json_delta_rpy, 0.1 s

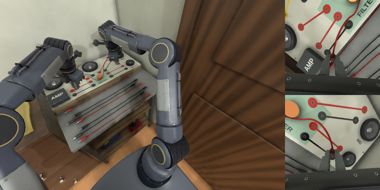R 625 -309 117, 27 -18 -95, 74 -59 32, 11. L 572 -29 116, 22 11 -97, -81 -53 -24, 11. Base. Camera 33 -49 544, 50 -39 -77, -62 -79 0

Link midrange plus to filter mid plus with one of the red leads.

{"right": {"position": {"x": 19.1, "y": -1.7, "z": 0.5}, "rotation": {"roll": 4.4, "pitch": -3.8, "yaw": -4.1}, "grip": 0.00}, "left": {"position": {"x": 11.7, "y": -16.7, "z": 0.6}, "rotation": {"roll": -4.9, "pitch": -3.1, "yaw": 3.3}, "grip": 0.00}}
